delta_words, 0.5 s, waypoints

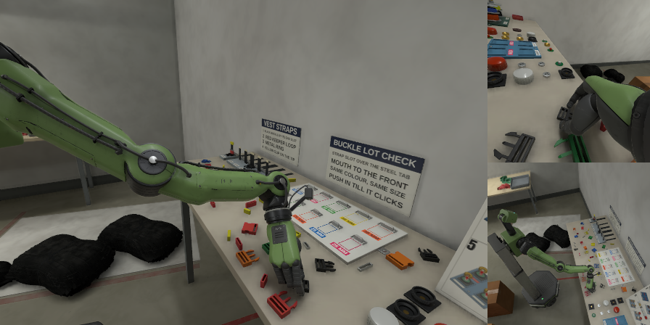R 133 423 423, 35 94 -7, -22 1 -98, 18, tips 15 24 124, 16 70 125, 6 43 74, -10 40 66. Base. Camera 439, 0 32 95, 100 -1 0

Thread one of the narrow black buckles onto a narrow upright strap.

R down 1 tipaway 0 close 18t502523494i503479494m500500498r500500497 B500500500
